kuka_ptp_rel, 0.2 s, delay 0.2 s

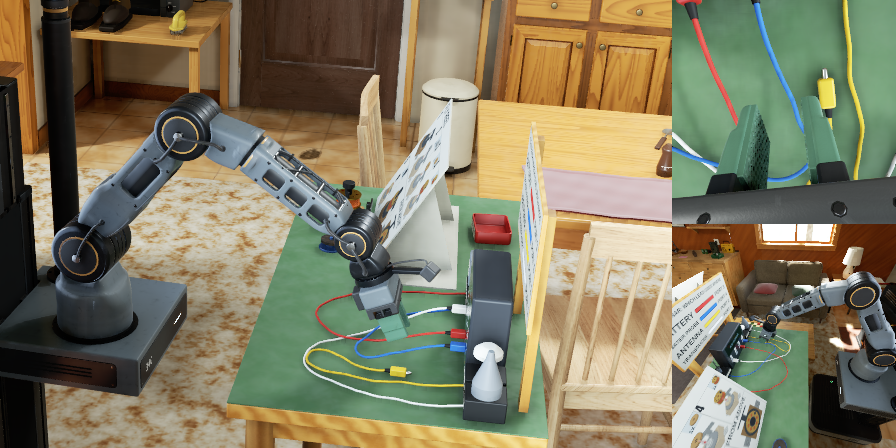R joints 3 30 93 4 32 -9, 628 -27 73, 42 2 -91, 4 -100 0, 27. Torso joints 378. Base. Camera 775 -1732 1056, -14 90 -42, 98 18 5

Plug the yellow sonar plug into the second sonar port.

PTP_REL {A1 0.93, A2 0.17, A3 0.98, A4 1.07, A5 -1.03, A6 -1.86}
